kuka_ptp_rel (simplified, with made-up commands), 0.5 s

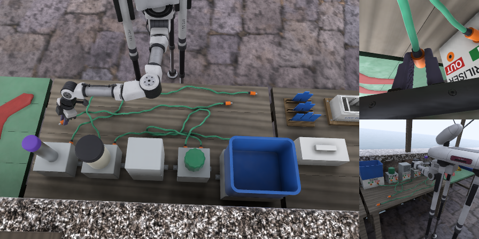R joints 14 90 94 95 -69 -64 -46, 540 -576 903, 18 -46 -87, 93 37 0, 18. Torso joints 643. Base. Camera 1189 -168 2139, -38 12 -92, 26 97 2

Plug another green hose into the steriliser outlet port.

PTP_REL {A1 7.78, A2 -0.32, A3 1.40, A4 -7.57, A5 5.97, A6 -7.42, A7 -20.87}
GRIP(0.4)
SET_torso({t1 3.6})
